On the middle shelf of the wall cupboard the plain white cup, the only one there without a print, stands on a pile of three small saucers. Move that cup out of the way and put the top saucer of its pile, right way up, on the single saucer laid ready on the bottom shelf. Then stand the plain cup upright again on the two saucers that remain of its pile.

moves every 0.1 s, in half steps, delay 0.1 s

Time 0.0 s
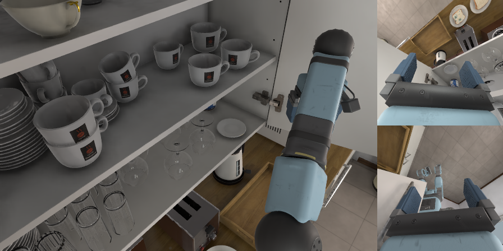C540 R716648421500600500600500503094e768624339 L574607384500600500400500496094e538607303

hold
L497500500501496496500e489506500
L496500501507488490500e472514503
L492500503513478482500e448526504
L487498504517470472460e425540504
L482498504521464465460e415550503
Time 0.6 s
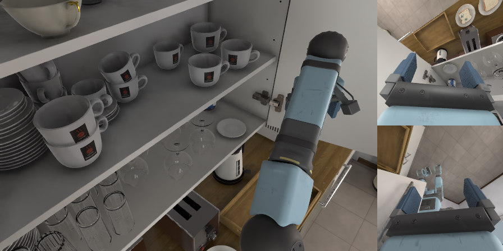C540 R716648421500600500600500503094e768624339 L573607385513599510403514482073e527613304

L482496504524460462461e412558500
L480494506524458462500e417562502
L480494506523458460500e421566503
L479494507523458460500e426570503
L475492509524458462500e432570503
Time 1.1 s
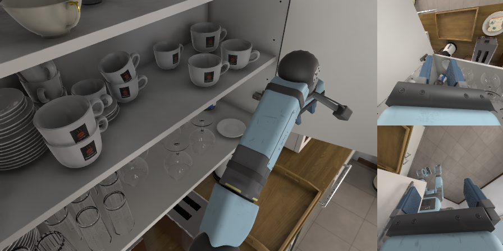C540 R716648421500600500600500503094e768625339 L567605386537583541429554455034e505630304

L470492507524458462500e439570504
L467490507523458460500e445570504
L465490507523458460500e452570506
L462490507524458462500e458568506
L458488506524458462500e463558494
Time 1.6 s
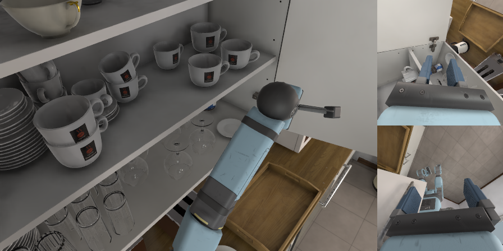C540 R716648421500600500600500503094e768624339 L558603388539555573475583451034e490649306

L455488506523458460500
L451488504523458460500e473542482
L446486503523458463500e477542486
L441486503523458463500
L436486502524456462500
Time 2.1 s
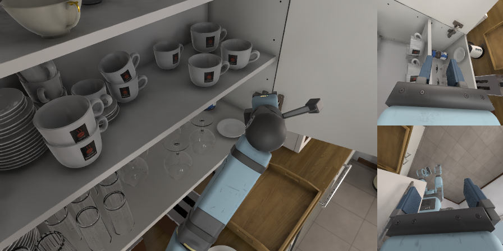C540 R716648421500600500600500503094e768625339 L543599389519525595525592471034e483661301

L432488500524456462500
L428486499524458462500
L422486496521458462500
L418488495521456462500
L414488493524456462500e494510489
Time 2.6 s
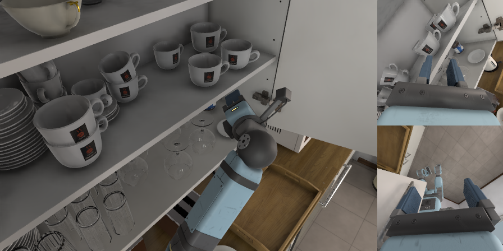C540 R716648421500600500600500504094e768625339 L523595389483503599562578508034e480667297

L411486493524456462500e496506490
L407486489523456463500e497506497
L402488488523456463500e499504501
L401490486523456463500e501498504
L400490485523456463500e503494506
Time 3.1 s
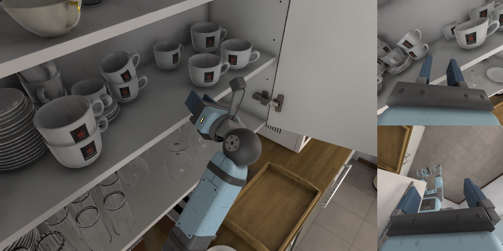C540 R716648421500600500600500503094e768624339 L496592385444495583572546552034e479669296

L397490482523454463500e504490507
L397490479523454463500e507486510
L400492479521456465500e509484511
L405494479520460466500
L424496483515468473500
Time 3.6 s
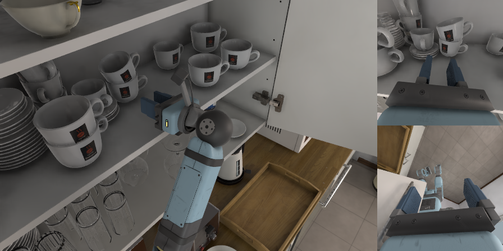C540 R716648421500600500600500503094e768624339 L469589380415505553553509584034e481665299

L446496489511476480500
L470496493506486489500
hold
L500500500
hold
hold
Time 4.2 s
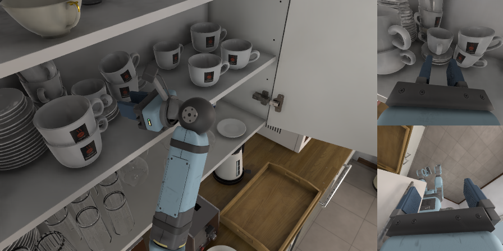C540 R716648421500600500600500503094e768624339 L461588378410511543544500590034e482663301

L492502503499500499500
L482504507497500494500
L469508511496500490500
L458510517496500487500
L455508520496500490500
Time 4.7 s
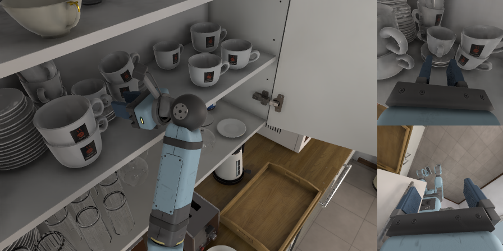C540 R716648421500600500600500503094e768624339 L454590381411518543543500590034e483662302

L460506517497500494500
L468504513
L476500510
L484500507
hold
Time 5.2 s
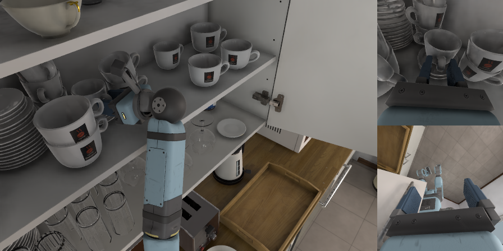C540 R716648421500600500600500503094e768624339 L446591384412521542543500590034e484661304

hold
L503498500500500500466
Le500496494
L500500500
hold
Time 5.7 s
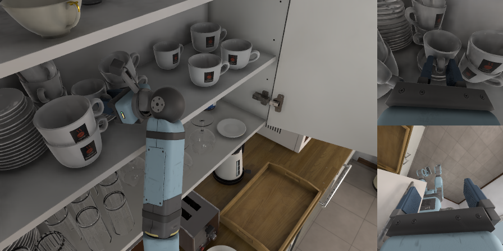C540 R716648421500600500600500503094e768624339 L446591384412521542543500590014e484661304

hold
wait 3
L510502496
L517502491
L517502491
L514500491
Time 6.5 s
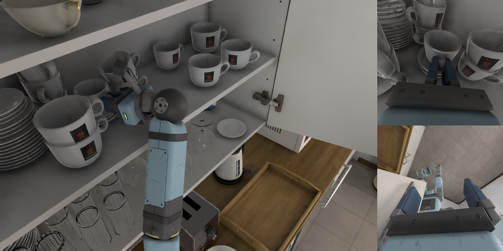C540 R716648421500600500600500503094e768624339 L449591383412520542543500590013e484661303

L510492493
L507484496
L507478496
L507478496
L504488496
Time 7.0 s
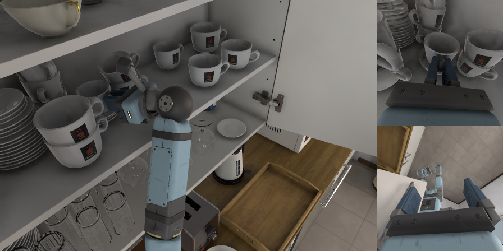C540 R716648421500600500600500503094e768624339 L451587382412521542543500590014e485658304

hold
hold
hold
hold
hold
